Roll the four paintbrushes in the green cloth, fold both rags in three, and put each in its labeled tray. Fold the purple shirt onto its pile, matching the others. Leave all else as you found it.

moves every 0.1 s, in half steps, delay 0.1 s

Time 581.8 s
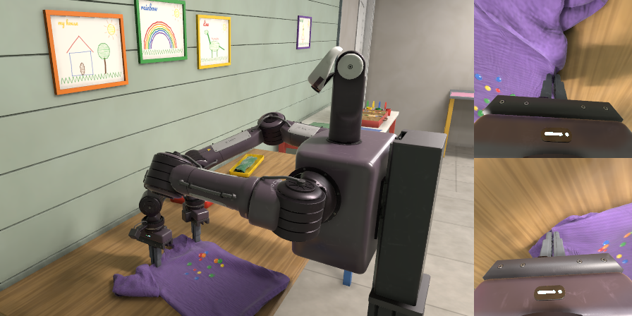C518 R464674552500600500556500417002e531576567 L435676518500600500414500552004e462576455

hold
hold
hold
L502504498
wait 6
R502492500500494502490 L506490496502502502500
R502484500502486502500e500484498 L510472492502504504500
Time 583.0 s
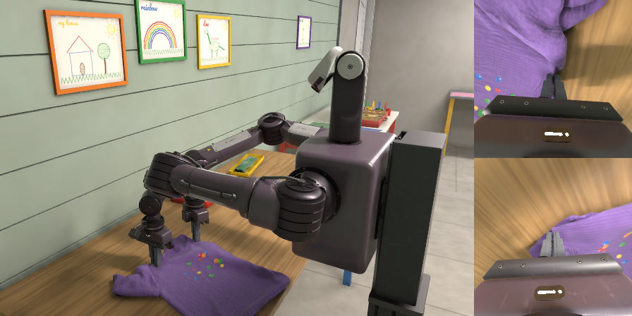C518 R464674552500600500556500417002e531576567 L435676518500600500415500552004e462576455

R500476500502480502500e498478494 L512454490502506504500
R500472498502478502500 L516442489502508504500
R500472500502476502500 L514438489502508506500
R500472502502476502500 L514438489502508506500
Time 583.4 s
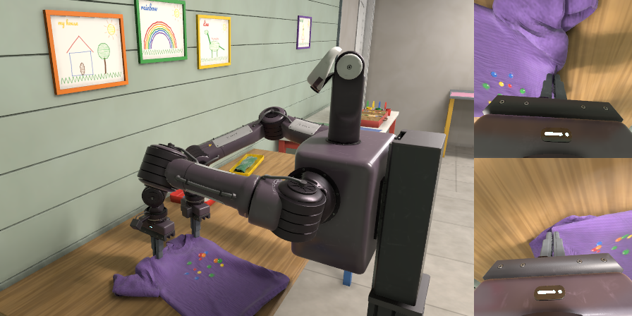C518 R463669552498600501568502427002e532571567 L438666516497600502417496556004e460570449

R500472502502476502500 L514442489502512504500
R500472502502476502500 L514446489500516504500
R500472502502476502500 L514450491500518504500
R500472502502474502500 L512454492500520506500
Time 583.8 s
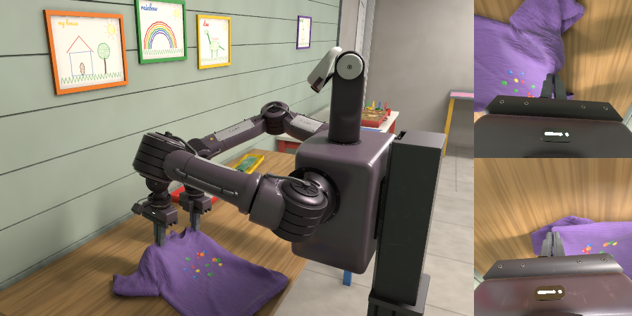C518 R463663553497600502580504440002e533567567 L440654514493600503424493564004e460562443

R502468500502474502500 L512456492500522506500e508468492
R504466498502476502500 L512454492500522504500
R508460496504476502500 L512454492498520504500
R510456496506476502500 L512454492498520506500
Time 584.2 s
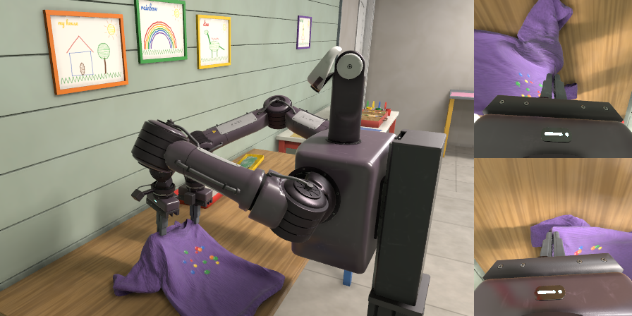C518 R463656553495600503590506457002e535562568 L442644513490599505435490576004e461554439

R512452494506476502500 L512454494500520506500
R514450493506478502500 L512454492500520506500
R514448493506478502500e516464495 L514454491500520504500
R514448493504476502500e518464495 L514454493500522504500
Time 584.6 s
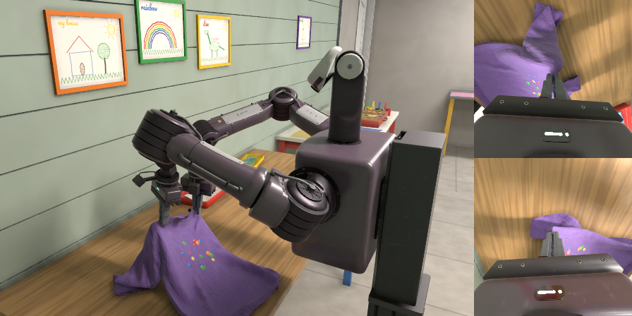C518 R465645552492599506596509474002e539555568 L445634511487599506448488585004e463548435

R514450491504476504500e518468495 L512454492500522506500
R514450491506476504500 L512456492498520506500e516472489
R514448491506476502500 L512456494498520506500e522464491
R514448491506476502500 L512454494500520506500e524460491
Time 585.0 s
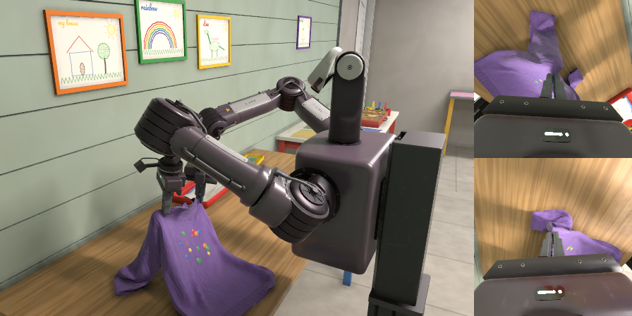C518 R468634550488599509599512493002e544547568 L447624510484598508463486592004e466542431

R514448491506476502500 L510456494500520506500e522468489
R514448493506476502500 L508456494498520506500e516476489
R514450493504476502500 L506458496498520506500e514482493
R512450494504478504500 L502460500498520508500e514482497
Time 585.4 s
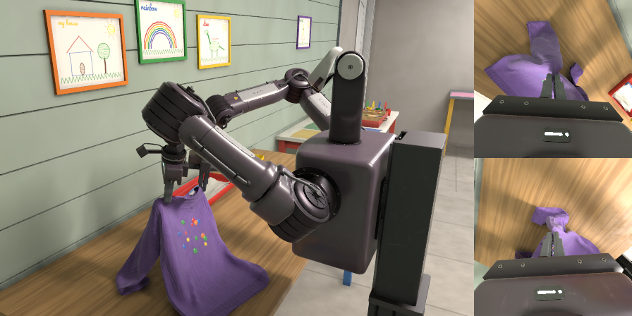C518 R471623549485598510598514511002e549540567 L449615509481598511479485597004e471535428

R510450494506478504500 L500464500498520508500e516482499
R508452496508476502500 L498462500498520508500e516482499
R506456498508476502500 L498462498496520508500e514486501
R500456500510478502500 L498462500496520510500e514486501
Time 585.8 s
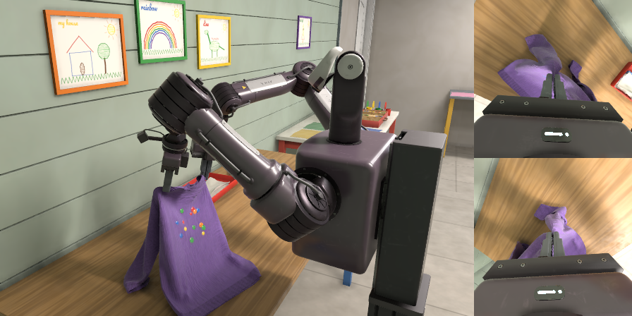C518 R472612548481597512594515529002e555534566 L448607509477596513495486599004e474530426

R498456502510478502500 L498462502498520510500e514486499
R498458500510478502500e509476480 L498464500498518508500e514486497
R500458502510478502500e513470474 L498464500498518508500
R500458502510478502500e513472476 L500462500498520508500
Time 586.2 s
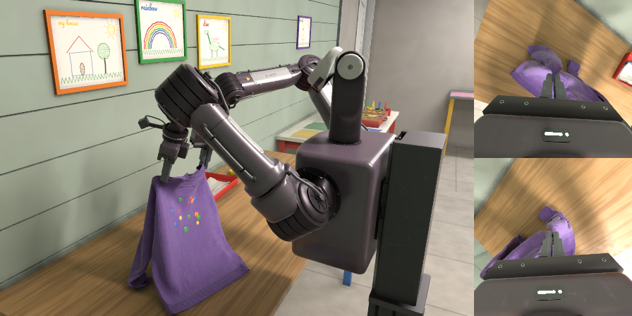C518 R471603549477596516588513546002e558529562 L447599509473595514510488599004e478527425

R500458502510478502500 L500462500496520510500
R498458500510478504500 L498462500496520510500
R498458502510476504500 L498464500498520508500
R498458502510476502500 L498462500498518508500
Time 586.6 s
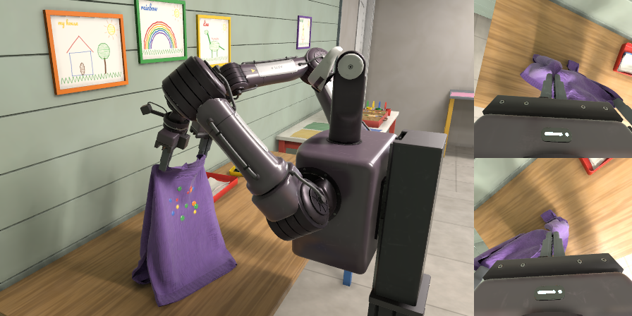C518 R471594549472594518578511561002e562524558 L447591510469593517526491596004e481524424

R498458502510478502500 L498462500498518508500
R498458502510478502500 L498462500496520510500
R498458502510478502500 L496464502496520510500
R498458502512478502500 L494464504496518510500
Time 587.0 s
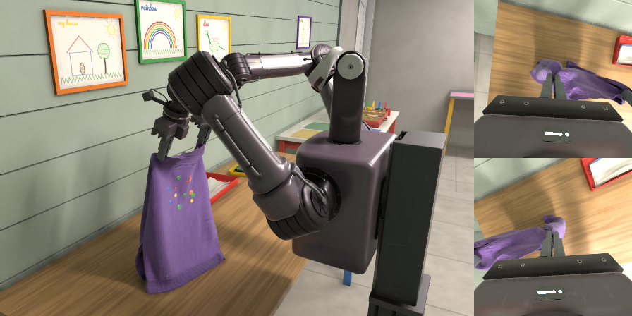C518 R470585550468593520566507574002e565521556 L446583510465592520541496591004e484521422

R496460504512478502500 L492464504496518510500
R492460506512480502500 L490464504496518510500
R488460508514480501500 L486462507496518512500
R486458509514480501500 L486464507494518512500
